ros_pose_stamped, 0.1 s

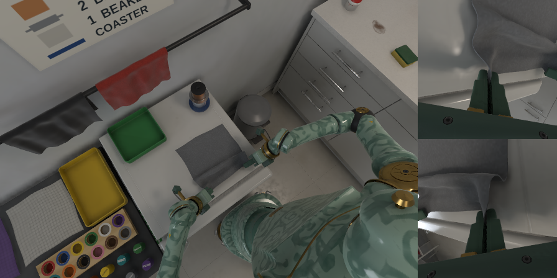R 352 -42 881, 9 56 -82, -1 -82 -57, 2. L 351 155 883, 9 -58 -81, 0 -81 58, 3. Base. Camera 299 198 1795, 25 -18 -95, -57 -82 0
right_pose: {position: {x: 0.3520, y: -0.0416, z: 0.8806}, orientation: {x: -0.954, y: 0.018, z: -0.043, w: 0.296}}
right_gripper: {position: 0.0020}
left_pose: {position: {x: 0.3509, y: 0.1546, z: 0.8828}, orientation: {x: 0.951, y: 0.016, z: 0.045, w: 0.306}}
left_gripper: {position: 0.0026}
base: {forward: 0.0000, left: 0.0000, turn_left: 0.000}

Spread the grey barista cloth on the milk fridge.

right_pose: {position: {x: 0.3505, y: -0.0440, z: 0.8793}, orientation: {x: -0.955, y: 0.019, z: -0.043, w: 0.292}}
right_gripper: {position: 0.0000}
left_pose: {position: {x: 0.3487, y: 0.1564, z: 0.8815}, orientation: {x: 0.952, y: 0.015, z: 0.043, w: 0.303}}
left_gripper: {position: 0.0040}
